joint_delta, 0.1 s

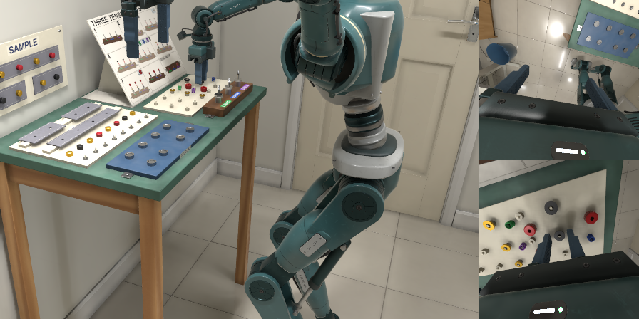R joints 100 42 -117 84 -80 70 -140, 524 -262 889, 0 0 -100, -3 -100 0, 31. L joints 10 130 1 94 130 -98 4, 333 464 1205, 0 0 -100, 0 -100 0, 110. Torso joints 385. Base. Camera -126 1332 1466, 26 -85 -45, -95 -32 5

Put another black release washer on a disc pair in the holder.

R500500500500500500500485 B500500500
